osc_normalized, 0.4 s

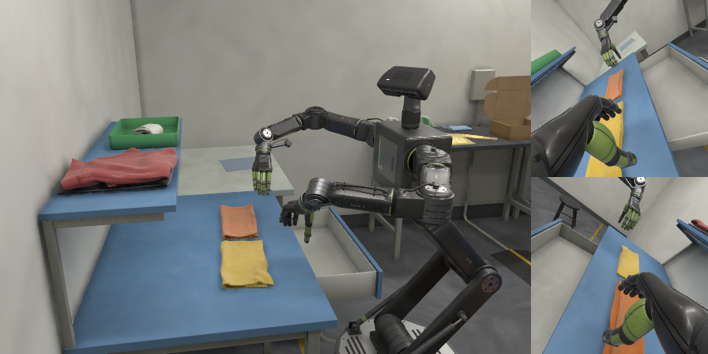R 515 -187 948, 1 11 -99, 19 98 11, 78, tips 15 0 124, 21 93 125, 4 94 125, -12 94 122, -28 95 107. L 479 247 965, 5 -17 -98, -25 95 -18, 78, tips 15 0 125, 21 -93 126, 4 -93 125, -13 -94 122, -28 -95 107. Base. Camera 768 1528 1574, -14 -94 -31, -99 15 -1

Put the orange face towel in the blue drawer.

[0.000, 0.000, 0.000, 0.000, 0.000, 0.000, -0.64, 0.000, 0.000, 0.000, 0.000, 0.000, 0.000, 0.000, 0.000, 0.000, 0.000, 0.000, 0.000, 0.000, 0.000, 0.000, 0.000, 0.000, 0.000, 0.000, 0.000, 0.000, -0.62, 0.000, 0.000, 0.000, 0.000, 0.000, 0.000, 0.000, 0.000, 0.000, 0.000, 0.000, 0.000, 0.000, 0.000, 0.000, 0.263, 0.000, -0.001]
